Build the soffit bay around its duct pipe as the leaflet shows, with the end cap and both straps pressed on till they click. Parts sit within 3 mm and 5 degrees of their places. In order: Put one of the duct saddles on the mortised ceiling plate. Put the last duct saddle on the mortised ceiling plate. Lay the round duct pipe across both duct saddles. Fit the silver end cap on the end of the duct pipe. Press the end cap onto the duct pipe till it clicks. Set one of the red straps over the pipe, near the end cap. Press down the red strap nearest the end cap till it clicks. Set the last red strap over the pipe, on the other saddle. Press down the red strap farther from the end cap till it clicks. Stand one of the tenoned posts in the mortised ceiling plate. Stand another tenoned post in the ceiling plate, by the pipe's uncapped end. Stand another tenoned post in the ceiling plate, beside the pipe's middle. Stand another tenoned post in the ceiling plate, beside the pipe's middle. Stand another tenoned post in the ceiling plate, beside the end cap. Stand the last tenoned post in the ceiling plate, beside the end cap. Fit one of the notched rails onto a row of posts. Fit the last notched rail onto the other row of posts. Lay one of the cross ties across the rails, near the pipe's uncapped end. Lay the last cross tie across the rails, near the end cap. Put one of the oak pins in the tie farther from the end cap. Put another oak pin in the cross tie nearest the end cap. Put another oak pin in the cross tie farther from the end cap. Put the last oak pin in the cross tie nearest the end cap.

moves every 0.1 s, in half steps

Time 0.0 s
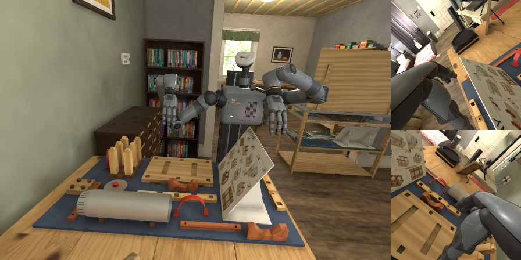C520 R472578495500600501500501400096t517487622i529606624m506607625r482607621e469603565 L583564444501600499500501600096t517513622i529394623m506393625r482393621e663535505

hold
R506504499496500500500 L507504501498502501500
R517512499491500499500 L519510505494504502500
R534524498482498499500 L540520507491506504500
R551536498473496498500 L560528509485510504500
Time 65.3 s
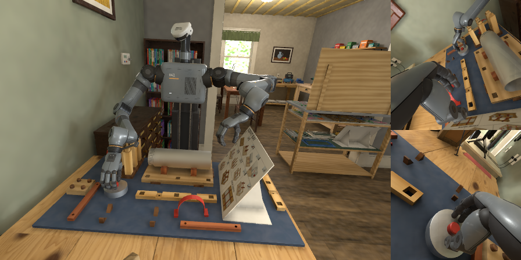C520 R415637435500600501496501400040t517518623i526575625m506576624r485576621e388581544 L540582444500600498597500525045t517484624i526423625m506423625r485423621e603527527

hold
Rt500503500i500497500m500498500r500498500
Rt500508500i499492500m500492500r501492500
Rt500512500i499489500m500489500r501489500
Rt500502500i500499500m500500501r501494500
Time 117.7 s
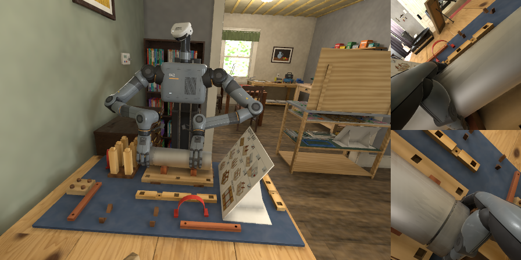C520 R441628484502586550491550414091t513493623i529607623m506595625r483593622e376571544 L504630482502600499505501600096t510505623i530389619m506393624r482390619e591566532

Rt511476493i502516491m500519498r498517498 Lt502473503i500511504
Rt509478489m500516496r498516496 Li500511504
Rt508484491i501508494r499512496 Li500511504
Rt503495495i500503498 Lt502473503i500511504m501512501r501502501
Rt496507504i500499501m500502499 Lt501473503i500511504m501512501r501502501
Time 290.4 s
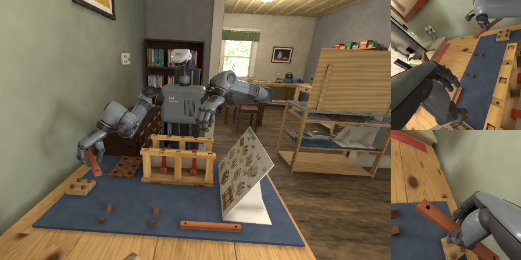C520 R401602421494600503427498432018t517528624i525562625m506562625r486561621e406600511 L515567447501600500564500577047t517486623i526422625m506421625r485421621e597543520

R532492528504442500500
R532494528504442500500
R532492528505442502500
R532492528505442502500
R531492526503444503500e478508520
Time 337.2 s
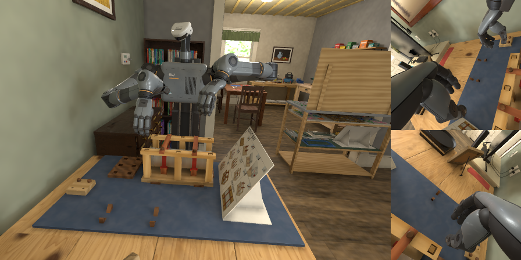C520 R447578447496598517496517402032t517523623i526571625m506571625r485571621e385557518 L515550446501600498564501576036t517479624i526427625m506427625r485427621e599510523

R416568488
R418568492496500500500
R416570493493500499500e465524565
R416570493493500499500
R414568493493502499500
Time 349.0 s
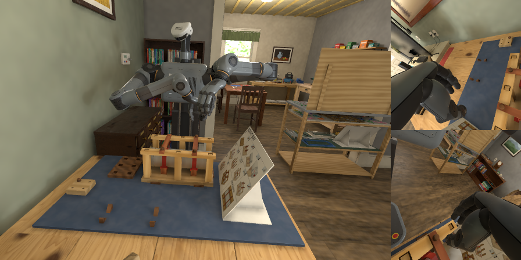C520 R504574504503600499590497544032t516523624i526571625m506571624r485571621e400557508 L515550446501600498564501576036t517479624i526427625m506427625r485427621e599510523

R454438450501538502500
R436474432501550502500
R430502423500556500500
R429522422500558500500
R432532423500558500500
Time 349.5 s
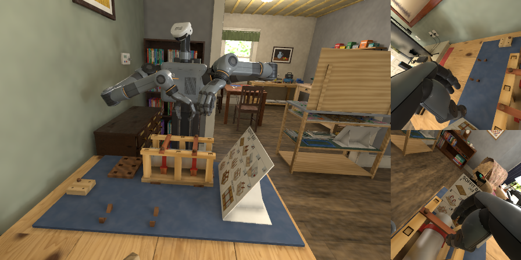C520 R487571484502600499600498496032t516523624i526571625m506571624r485571621e386554515 L514550446501600498565501576036t517479624i526427625m506427625r485427621e599510523

R432538423500558500500
R432542423501558502500
R428544424501558502500
R428542429498556501500
R426542434498556501500
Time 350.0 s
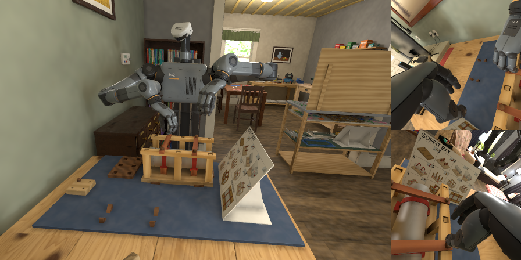C520 R468582464501600499584498446032t516523624i526571625m506571624r485571621e376556527 L515550446501600498564501576036t517479624i526427625m506427625r485427621e599510523

R424542439500558500500
R422542444500558500500
R419544448498558501500
R415544454498558501500
R415544458500558500500
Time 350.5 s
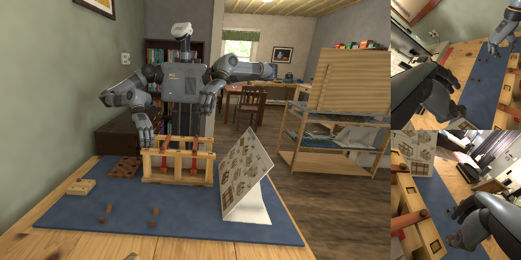C520 R445594451501600498544498410032t516523624i526571625m506571624r485571621e373561536 L515550446501600498564501576036t517479624i526427625m506427625r485427621e599510523

R412544464501558502500
R409544470501558502500
R406544475500558500500
R404544478500558500500
R401542484499558503500
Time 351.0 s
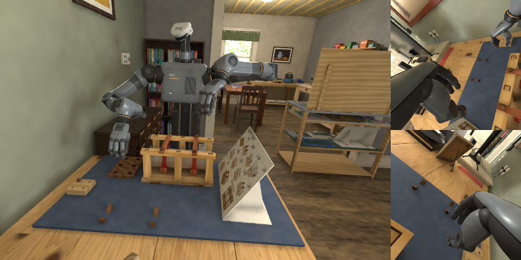C520 R420605443500600499491499400032t516523624i526571625m506571624r485571621e373566543 L515550446501600498564501576036t517479624i526427625m506427625r485427621e599510523

R400544491501558502500
R400544495500558500500
R398544496500558500500
R401544497500556500500
R403544498500554500500
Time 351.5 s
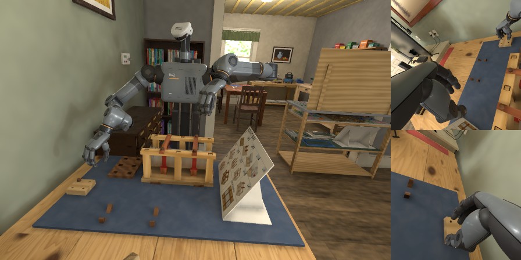C520 R393616442500600499442500418032t516523624i526571625m506571624r485571621e375571548 L515550446501600498564501576036t517479624i526427625m506427625r485427621e599510523

R407544497501552502500e512510493
R411544497501550502500e513506486
R420542497500546500500
R432542499500540500500
R452538499501528502500
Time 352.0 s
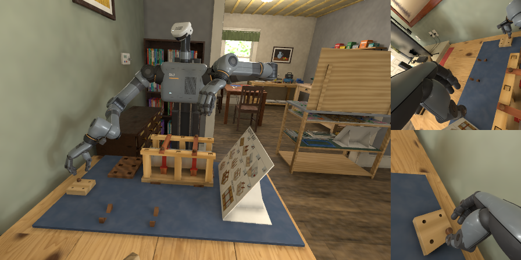C520 R371628441500600500414500449032t516523624i526571625m506571624r485571621e379573545 L515550446501600498564501576036t517479624i526427625m506427625r485427621e599510523

R471532499500516500500
R487520499500508500500
hold
hold
R499510503
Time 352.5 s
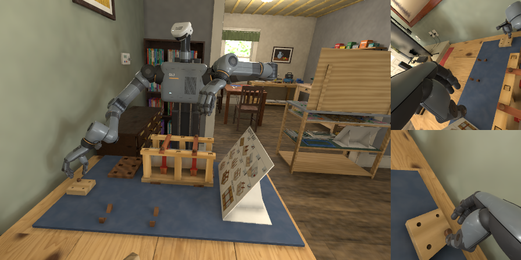C520 R369631441500600500411500454032t516523624i526571625m506571624r485571621e381574543 L515550446501600498564501576036t517479624i526427625m506427625r485427621e599510523

R498520505
R498526505
R499526503502500499500
R500526500
R502520499
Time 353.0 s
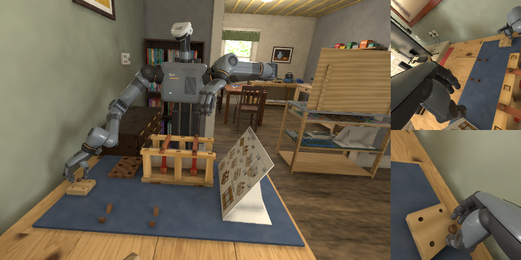C520 R368638442500600501411501454032t516523624i526571625m506571624r485571621e382576543 L515550446501600498564501576036t517479624i526427625m506427625r485427621e599510523

R500512500
hold
R501504502500500500500
hold
Rt500504500i500497500m500498500r500498500
Rt500506500i499495500m500495500r500496500
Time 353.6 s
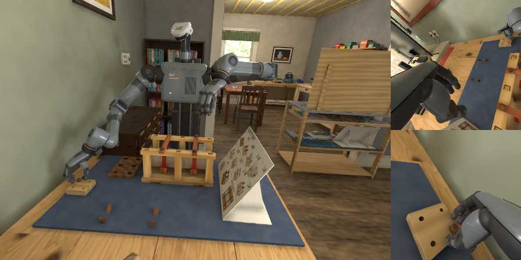C520 R368638442500600500411500454031t516523624i526571625m506571624r485571621e382576543 L515550446501600498564501576036t517479624i526427625m506427625r485427621e599510523

Ri499494500r500496500
R500506500t501506500i499494500m500495500r500496500
Rt501506500i499494500m500495501r500496500
Rt501506499i499494499m500495500r500496500
R498506501t501508500i499494500m500495500r500496500
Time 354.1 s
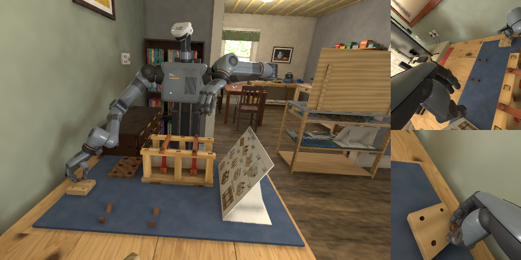C520 R369638442500600501411500454017t516528624i525561625m506563625r486564621e383576543 L515550447501600498564501576036t517479624i526427625m506427625r485427621e599510523

Ri499495500m500494500r500496500
Rt501507500i500495500m500495500r500496500
Rt501505498i500498499m500499499r500495500
Rt501511496i500495498m500498498r501492500
Rt502517495i499492497m500496498
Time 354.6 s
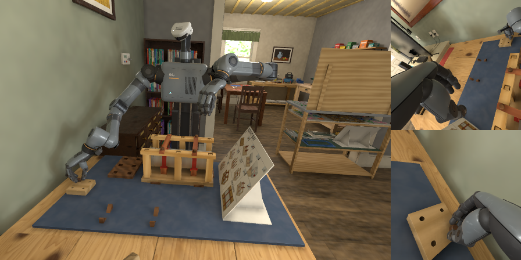C520 R368638442500600501411500454011t516531624i524558625m506560625r487557621e383576543 L515550446501600498564501576036t517479624i526427625m506427625r485427621e599510523

R498502501t502521493i499490496m500494497
R498488501t502519494
R498468501m500493497
R498444501t502512497i499493498m500494498e480484504
R501424502
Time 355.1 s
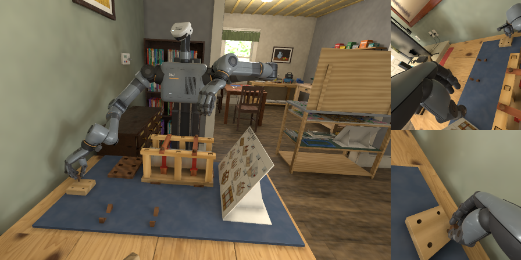C520 R368632442500600501411500454009t516533624i524557625m506561625r487553621e380574544 L514550446501600498564501576036t517479624i526427625m506427625r485427621e599510523

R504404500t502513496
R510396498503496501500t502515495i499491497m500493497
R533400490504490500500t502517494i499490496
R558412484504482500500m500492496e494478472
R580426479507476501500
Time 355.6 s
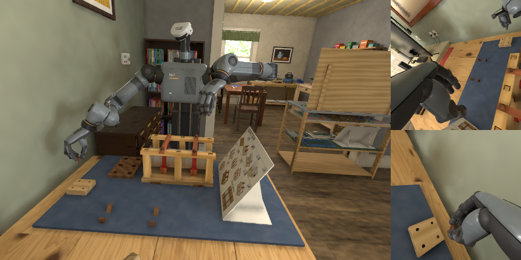C520 R375607440500600502415501448008t516534624i524557625m506561625r487553621e377569541 L514550446501600498564501576036t517479624i526427625m506427625r485427621e599510523

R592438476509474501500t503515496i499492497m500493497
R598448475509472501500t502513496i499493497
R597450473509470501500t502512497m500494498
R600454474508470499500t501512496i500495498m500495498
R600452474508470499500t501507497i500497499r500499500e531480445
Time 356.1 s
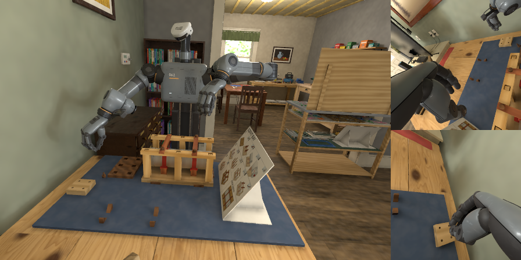C520 R401592434497600509431505427000t517542622i524553623m506555623r487553621e383566528 L515550446501600498564501576036t517479624i526427625m506427625r485427621e599510523

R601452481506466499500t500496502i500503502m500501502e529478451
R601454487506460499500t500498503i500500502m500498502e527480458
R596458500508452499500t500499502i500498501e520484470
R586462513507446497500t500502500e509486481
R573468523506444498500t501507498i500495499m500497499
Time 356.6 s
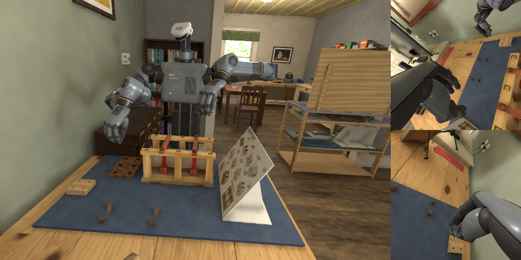C520 R427580432493599514465511407000t517540624i524553625m506554625r487552621e389561518 L515550446501600498564501576036t517479624i526427625m506427625r485427621e599510523

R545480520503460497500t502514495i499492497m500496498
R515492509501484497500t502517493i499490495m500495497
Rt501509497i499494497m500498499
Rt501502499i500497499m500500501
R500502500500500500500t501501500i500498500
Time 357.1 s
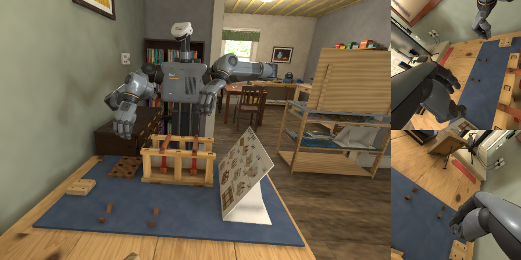C520 R432578434491599514483513402000t516543623i524553625m506552624r487552621e388560518 L515550446501600498564501576036t517479624i526427625m506427625r485427621e599510523

hold
Rm500499499
Ri500497499
hold
Rt500498500i500504501m500498499r500499500
Rt500482503i502517503m500490487r501492493
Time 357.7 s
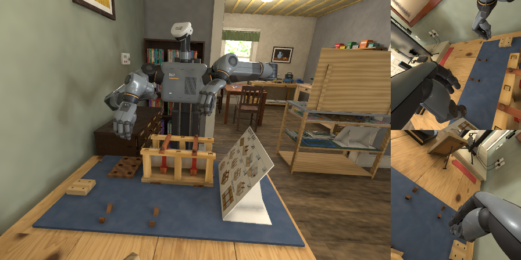C520 R433578434491599514483513402000t516541623i524553625m506552624r487552621e388560518 L515550446501600498564501576036t517479624i526427625m506427625r485427621e599510523

Rt499470503i504539502m500487468r501483475
Rt500459500i504542499m500493460r500487457
Rt501465497m500501470r499498457
Rt502476496i502517496
Rt501486497
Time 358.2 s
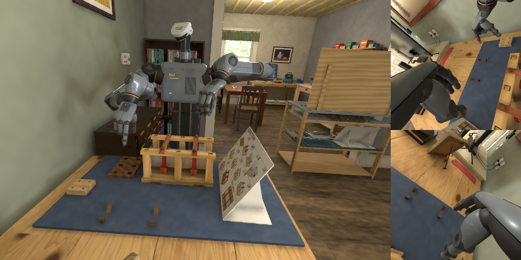C520 R433578434491599514483513402060t517494624i528600625m506542579r487539569e388560518 L515550446501600498564501576036t517479624i526427625m506427625r485427621e599510523

Rt500493498m500502497r500502497
Rm500502497r500501499
R500496500t500503501i500497501
R500482500t500509502i499491501
R499462503t500511502i499488501m500500499
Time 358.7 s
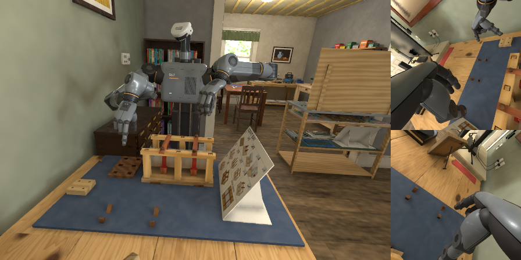C520 R433577434491599514483513402064t517491623i528600625m506544575r487540567e389560517 L515550446501600498564501576036t517479624i526427625m506427625r485427621e599510523

R496436506502504504500t500511501i499489500
R488418514505512507500t499511499i499491499e503458471
R479412527509524511500t499509499i499490499e489434470
R469414535512532519500t500509500i499489500e462380473
R463430544517540523500t500512500i499487500e438326492
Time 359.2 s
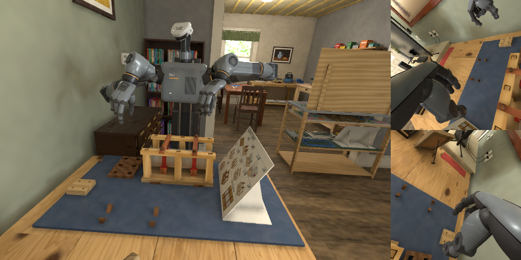C520 R428556440485597521467516407038t517508623i527582625m506544575r487540567e385544511 L515550446501600498564501576036t517479624i526427625m506427625r485427621e599510523

R454446550517546525500t500511500i499488500e447302508 Le500502500
R447460553519550524500t500509500i500495500e476316519
R449468553518550523500t500507500i500497500e500338524
R452476549518548523500t500500499i499495499e519360524
R455482548518548523500t500499500i500498500e535378520
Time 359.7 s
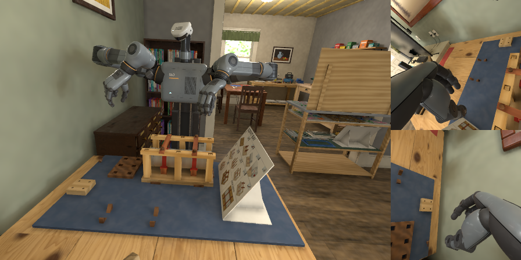C520 R416546454479587544427516433019t517521624i526570625m506544575r487540567e380498515 L515550446501600498564501576036t517479624i526427625m506427625r485427621e599511523

R463492544517548523500t500499500e549398512
R472506541517548523500t501507499i500496499m500500499r500500499e556422500
R489534531514546522500t500503500i500501500m500500501r500499500e561458480
R507562521513542520500t500503500i500498500m500500501r500500499e563486464
R513586514508532514500t499499501i500503501r500500501e563500460
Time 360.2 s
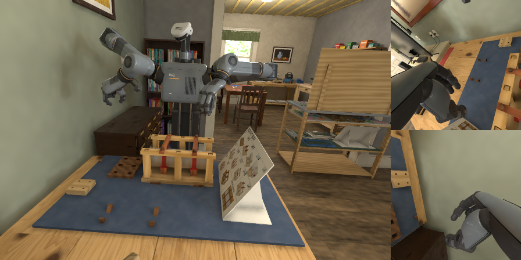C520 R411551465486576564404506472016t517523623i525568625m506544575r487540566e394482513 L515550447501600498565501576036t517479624i526427625m506427625r485427621e599511523

R506598513502522510500e546512465
R487600521499516509500e516524476
R468596531497514508500e492530486
R453590538494512507500
R446584541494510507500
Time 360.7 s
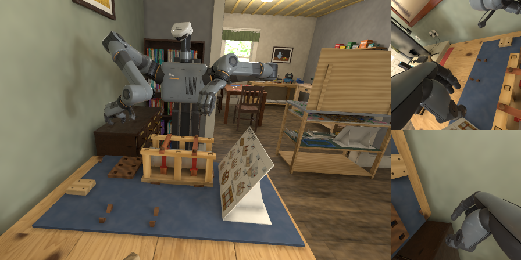C520 R406577471490575565401497488018t516522624i526570625m506544575r487540567e398488507 L515550446501600498564501576036t517479624i526427625m506427625r485427621e599510523

R442580542494510507500e459534507
R439578541494508507500
R438576542494508507500
R436576543494508507500
R436574543494508507500e460542513
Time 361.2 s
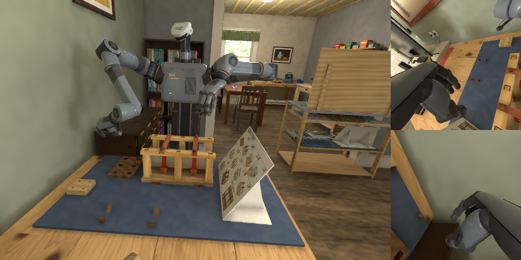C520 R389598482491577563400491497018t516522624i526570625m506544575r487540567e389497509 L515550446501600498564501576036t517479624i526427625m506427625r485427621e599510523

R436574543494508507500e453552518
R438574542494508507500e449560524
R440574539494508507500e458558523
R448574536493506505500e464560522
R456574530493504505500e476558515
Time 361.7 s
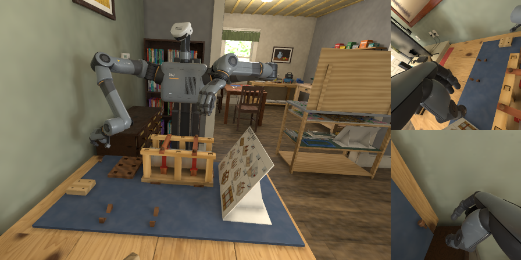C520 R373618493491580560401485504018t516522624i526570625m506544575r487540567e377512514 L514550446501600498564501576036t517479624i526427625m506427625r485427621e599511523

R466574523495504504500e486558508
R478572514497502503500e492562506 Le500498500
R489558509e497552503
R493540505498502501500e504530498
R498520501
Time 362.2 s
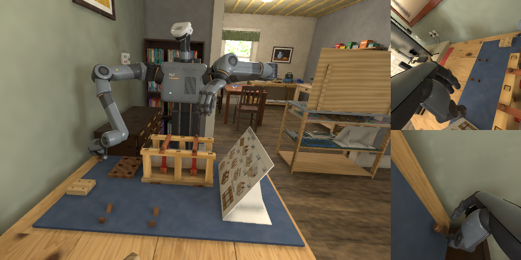C520 R367635497490580559402483507018t516522624i526570625m506544575r487540567e376526515 L514550446501600498564501576036t517479624i526427625m506427625r485427621e599510523

hold
hold
hold
L500498500
R500490500e498490501 L500488500e500490500
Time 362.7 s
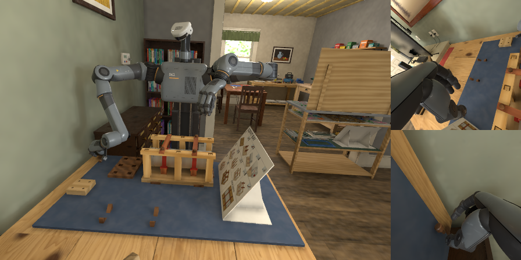C520 R367636497490581558402482508018t516522624i526570625m506544575r487540567e376526515 L515550446501600498565501576036t517479624i526427625m506427625r485427621e599510523

R500472500e500472500 L500472500e500474500
R500456500e498456501 L500456500e500460500
R501448502e495452504 L501448502e500458500
R501452502e497456503 L501454502e500460500
R500458500e500458500 L498458501e500458500
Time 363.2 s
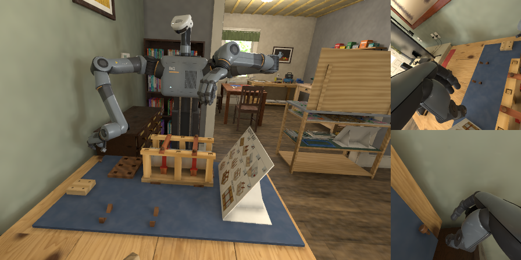C520 R368624497490581558402483508018t516522624i526570625m506544575r487540567e375516516 L515538446501600498564501576036t517479624i526427625m506427625r485427621e599501523

R500462500e502462499 L500462500e500460500
R500472500e505468496 L500470500e503464501
Le500476500
R500498500
R500500500
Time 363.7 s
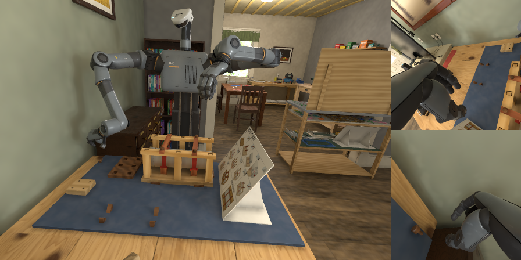C520 R368619497490581558402482508018t516522624i526570625m506544575r487540567e376510515 L514533447501600498564501576036t517479624i526427625m506427625r485427621e599493523

hold
hold
R500516500
R500536500
R501558502
